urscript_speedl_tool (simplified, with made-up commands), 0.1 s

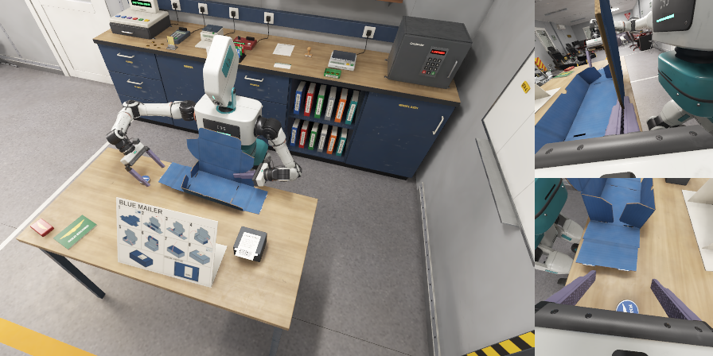R -551 1097 985, 55 82 -18, -31 0 -95, 128. L -128 1086 988, -92 31 25, 29 7 95, 3. Base. Camera 1952, 2 75 67, 100 -3 0

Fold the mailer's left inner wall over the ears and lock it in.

right: speedl(in_tool([0.070, 0.004, 0.100, 0.00, 0.00, 0.00]), a=5)
right: rq_move(0)
left: speedl(in_tool([0.000, 0.000, 0.000, 0.00, 0.00, 0.00]), a=5)
left: rq_move(255)
set_base([0.000, 0.000, 0.00])
